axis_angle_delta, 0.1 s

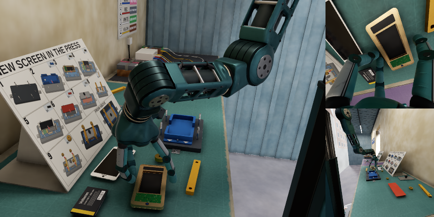R 395 236 36, 0 -1 -100, -59 81 0, 54, tips 0 -11 153, 74 43 152, -9 5 153. Base. Camera 264 747 408, 14 -92 -37, -98 -17 5

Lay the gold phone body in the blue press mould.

position: 0.1 -0.1 -1.0; rotation: 0.70 -0.38 -0.60 0.7; gripper: 5.5; thumb: 0.0 0.0 0.0; index: 0.0 0.0 0.0; middle: 0.0 0.0 0.0
base: 0.0 0.0 0.0
